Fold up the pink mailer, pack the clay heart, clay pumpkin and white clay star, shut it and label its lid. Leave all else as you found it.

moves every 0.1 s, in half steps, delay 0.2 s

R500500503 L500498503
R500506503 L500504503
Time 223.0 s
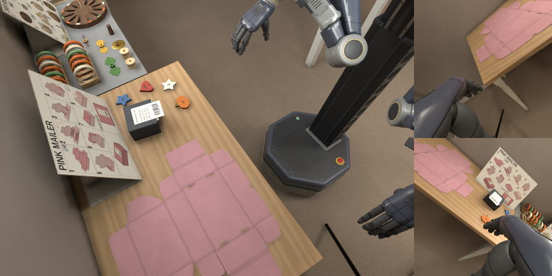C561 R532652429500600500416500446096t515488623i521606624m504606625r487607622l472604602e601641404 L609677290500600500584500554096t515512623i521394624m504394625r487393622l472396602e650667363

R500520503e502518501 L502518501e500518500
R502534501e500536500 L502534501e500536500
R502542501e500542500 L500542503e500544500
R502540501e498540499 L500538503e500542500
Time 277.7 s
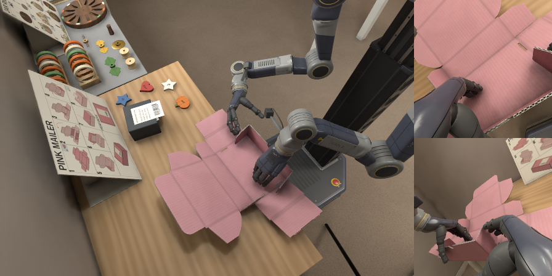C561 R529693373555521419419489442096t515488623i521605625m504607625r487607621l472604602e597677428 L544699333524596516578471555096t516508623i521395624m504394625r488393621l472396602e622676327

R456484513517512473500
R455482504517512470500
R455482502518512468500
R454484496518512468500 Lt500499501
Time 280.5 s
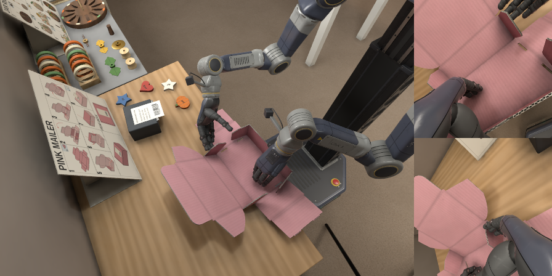C561 R501678348550521416437575481096t515488623i521606624m504608625r488606622l472605602e556674433 L544699333524596516578471555096t515508623i521395624m504394625r488393621l472396602e621676327

R507532454500506500500m500498500r499501500
R501526470
R499512489m500501500 Lt501499501
hold
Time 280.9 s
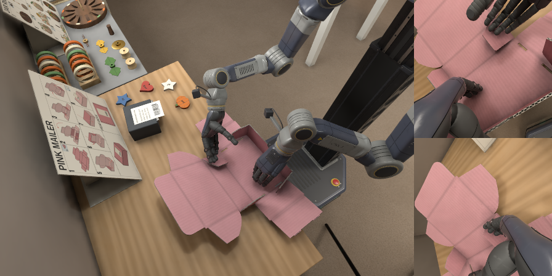C561 R504682339548521415436574482096t515488623i521606624m505605626r488606622l472605602e558675431 L544699333524596516578471555096t515508623i521395624m504394625r488393621l472396602e621676327

R498502499r500500499
hold
Rr500501499 Lt500498500
R495494506t500513501i500489501m499493499r500494500l500495503 Lt500499500
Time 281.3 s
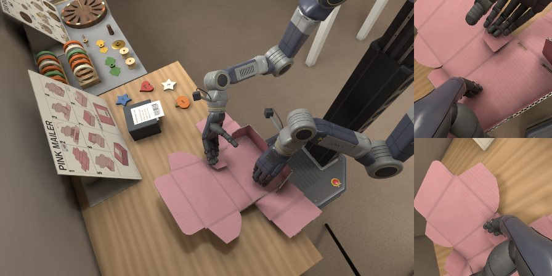C561 R504683338548521415436574482096t515488623i521606624m505606626r488606622l472605602e558675430 L544699333524596516578471555096t516509623i521395624m504394625r488393621l472396602e621676327

R487480525t500517501i500485501m499489499r500487500l500491505e495498512 Lm501488500
R475474547t500516501i500487500m500488500r500488500l500491505e492496516 Lt499499500
R461486561500500500500t500513500i500489499m500487500r500488500l501490504
R455498561499498504500t500514500i500488500m500487500r500488500l500489503
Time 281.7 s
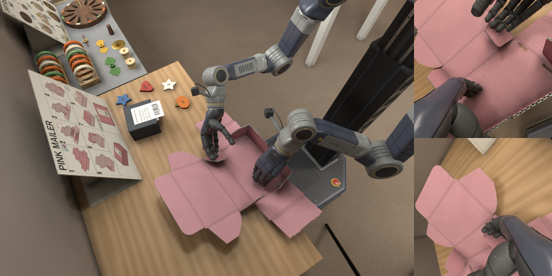C561 R502680342548521415436574482078t515502624i521593625m504597625r488596621l472598606e558674431 L544699333524596516578471555096t516509623i521395624m504394625r488393621l472396602e621676327

R460504555497496510500i500487500m500488500r500488500l500487501
R474506548495492519500t500505500i500494500m500488500r500488500l499491500
R486508545494490529500t500502500i500495500m500495500r500495500 Lm500486499
R497510544495490532500t500502500m500496500r500496500
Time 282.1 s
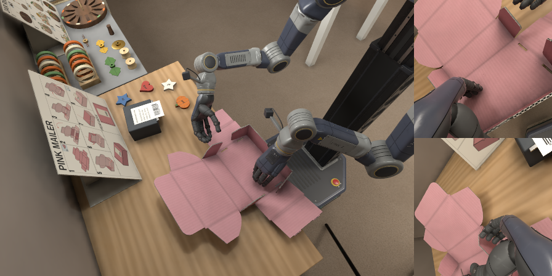C561 R494679355548522415432570480049t515516624i521578625m504582625r488582621l473581611e556674434 L544699333524596515578471555096t515509623i521395624m504394626r488393621l472396602e622676327

R504508545495488535500t500504500i500497500m501500500l500499500 Lm500486498
R510508544494488536500t500501500i500499500m500498500
R517508545492488535500t500504500i500497500 Lm501486498
R523508545493488533500t500499500i500501500
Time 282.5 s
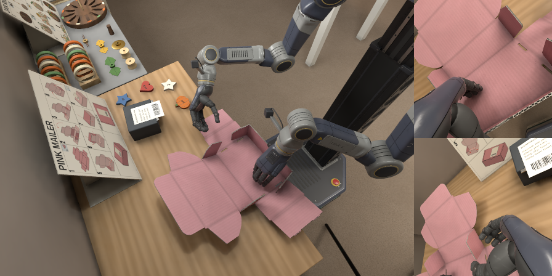C561 R494681366548531418418550470042t515519624i521575625m504577625r488576622l472578610e562675436 L544699333524596515578471555096t515508623i521395624m504394626r488393621l472396602e622676327

R527506546493488533500
R534508544493488533500
R541508541494488536500 Lm501486498
R539504535494486536500
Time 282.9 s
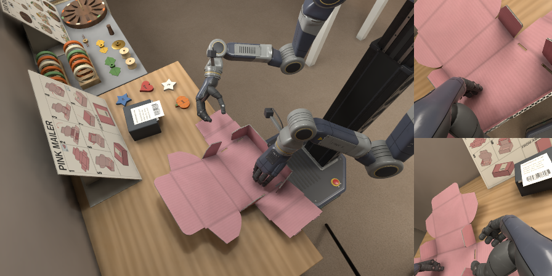C561 R499683377546539420411525461042t515519624i521575625m504575625r488576622l473578610e572678436 L544699333524596516578471555096t515508623i521395624m504394625r488393621l472396602e622676327

R526496529493486533500 Lt501500500
R515494523495488532500
R510496519493488533500
R509498518493488533500
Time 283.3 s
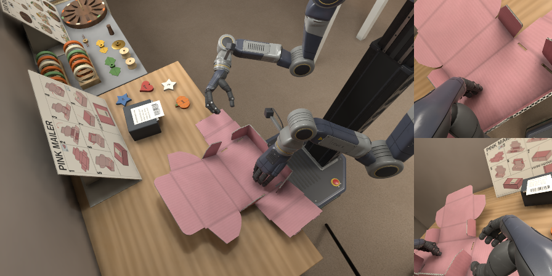C561 R507683385542547422412498452042t515518624i521576625m504575625r488576622l473578610e582678433 L544699333524596516578471555096t516508623i521395624m504393625r488393621l472396602e622676327

R507500516493488533500
R505500512493488533500 Lt500499500
R503502513493488533500
R503506513495488532500
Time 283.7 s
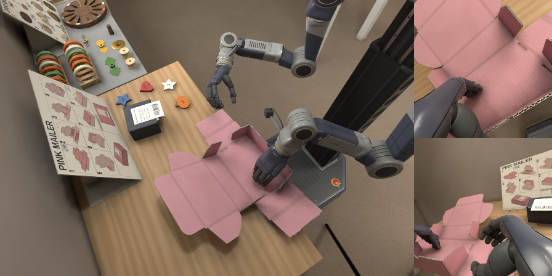C561 R509682389536553423421473445042t515518624i521576625m504575625r488576622l473578610e584678432 L544699333524596516578471555096t516509623i521395624m504393625r488393621l472396602e622676327

R502508510495488532500
R504508508493488533500
R504510508493488533500
R502514510493488533500 Lt499500500
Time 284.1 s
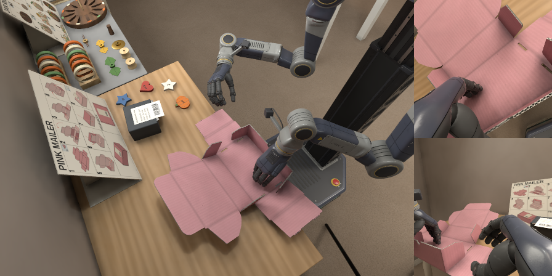C561 R510683392529557423433455441042t515518624i521576625m504575625r488576622l473578610e583678432 L544699333524596516578471555096t516508623i521395624m504393625r488393621l472396602e622676327

R501516508493488533500
R502518507493488533500
R503520505493488533500
R503524505493488533500 Lm501487499
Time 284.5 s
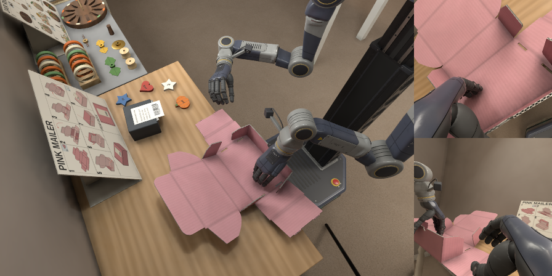C561 R510686395520559422456434439042t515518624i521576625m504575625r488576622l473578610e582678432 L544699333524596516578471555096t515508623i521395624m504393625r488393621l472396602e622676327

R502526507493488533500
R502530507493488533500
R503538505495490532500
R498548499496490530500 Lt500499500
